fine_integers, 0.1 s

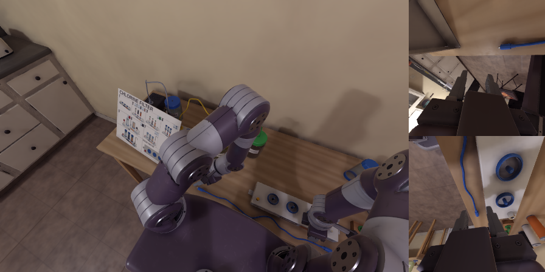R 251 -314 96, -3 -32 -95, 100 -1 -3, 44. L 240 187 125, -29 61 -74, -58 -72 -38, 44. Base. Camera 8 30 828, 53 25 -81, 42 -91 0
25132,-31383,9583,20699,20496,-3630,4375,23990,18676,12450,-24126,6679,6364,4419,0,0,0

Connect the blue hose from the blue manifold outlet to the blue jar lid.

24794,-33681,9101,20321,20101,-4334,4375,24089,17775,11139,-23371,8704,6489,4419,23,27,0
